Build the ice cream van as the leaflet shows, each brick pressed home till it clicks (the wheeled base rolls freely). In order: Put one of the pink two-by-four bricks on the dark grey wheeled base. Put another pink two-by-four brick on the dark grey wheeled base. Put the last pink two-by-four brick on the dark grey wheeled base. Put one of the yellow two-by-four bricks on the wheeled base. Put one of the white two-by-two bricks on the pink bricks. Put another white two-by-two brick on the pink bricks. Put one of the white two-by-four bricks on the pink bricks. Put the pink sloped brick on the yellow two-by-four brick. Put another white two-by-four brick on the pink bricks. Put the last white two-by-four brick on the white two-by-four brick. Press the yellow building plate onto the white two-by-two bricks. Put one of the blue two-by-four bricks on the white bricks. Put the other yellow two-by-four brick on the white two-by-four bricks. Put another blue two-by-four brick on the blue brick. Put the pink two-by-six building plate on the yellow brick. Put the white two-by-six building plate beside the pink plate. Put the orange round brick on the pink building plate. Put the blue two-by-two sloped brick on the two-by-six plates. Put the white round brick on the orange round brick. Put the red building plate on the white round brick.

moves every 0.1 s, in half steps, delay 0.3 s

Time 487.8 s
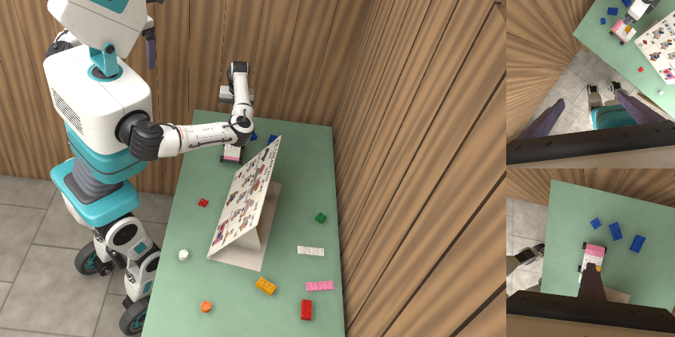C548 R513826604500600500600500501000e517763526 L426753597500600500569500428128e386720649

B500500518
R501500498
R503500497 L504500498
hold
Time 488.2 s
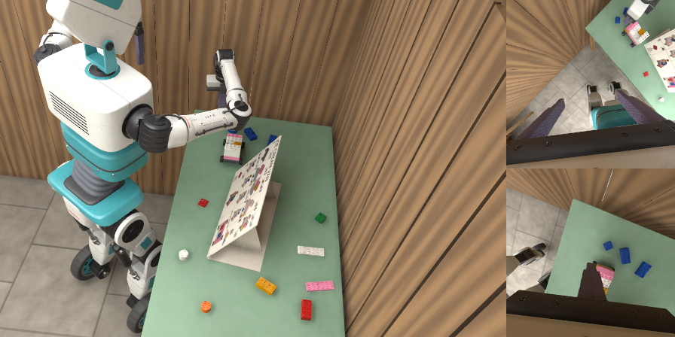C548 R501826619500600500599500515000e515763544 L415753600501600500579499438128e367720645

hold
hold
hold
R518512507506518500540
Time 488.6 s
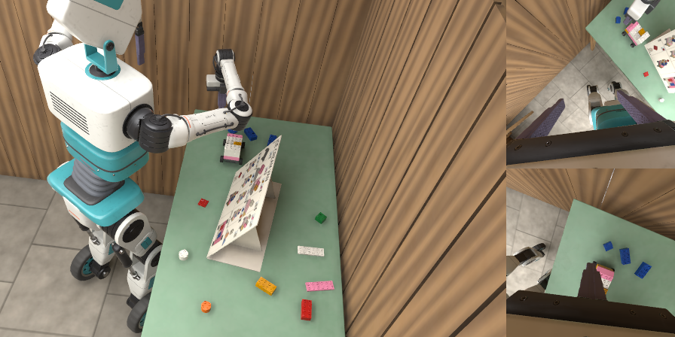C548 R502826618500600500599500515000e515763545 L416753600500600500579500438128e367720645

R537526513513536500540
R552538516518550500540
R563542519523560498540
R568544521522562495540
R570544523522564492540
